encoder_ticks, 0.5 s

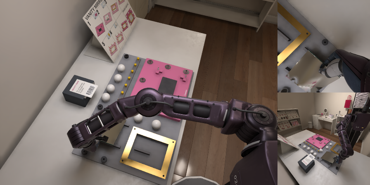R joints 88 23 -122 49 98 -77 -43, 553 -275 72, -30 -76 -58, 21 54 -82, 0, tips 13 35 104, 13 51 105, 5 37 62, -8 34 56, -18 33 50. Torso joints 676. Base. Camera 441 109 943, -6 -57 -82, -100 4 4
3045,2307,657,2601,3167,1172,1562,0,13,35,104,13,51,105,5,37,62,-8,34,56,-18,33,50,676,0,0,2048

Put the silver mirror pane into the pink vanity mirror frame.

3087,2343,644,2655,3173,1160,1569,1,14,42,101,15,41,103,5,37,57,-8,34,51,-18,33,46,676,0,0,2048
